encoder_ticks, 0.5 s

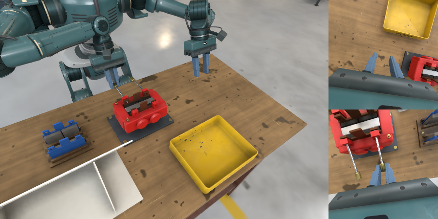R joints 94 25 -89 130 -105 94 104, 352 -46 975, 34 1 -94, 1 -100 0, 14. L joints 72 48 -52 108 -112 104 49, 506 241 1034, 36 1 -93, 0 -100 -1, 34. Torso joints 377. Base. Camera 911 -232 1480, -53 41 -74, 55 83 7
3117,2334,1030,3527,848,3118,3229,14,2867,2596,1454,3281,772,3228,2605,34,377,0,0,2048

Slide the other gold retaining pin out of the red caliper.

3118,2325,1031,3551,855,3128,3260,0,2866,2597,1453,3282,771,3227,2605,34,378,0,0,2048
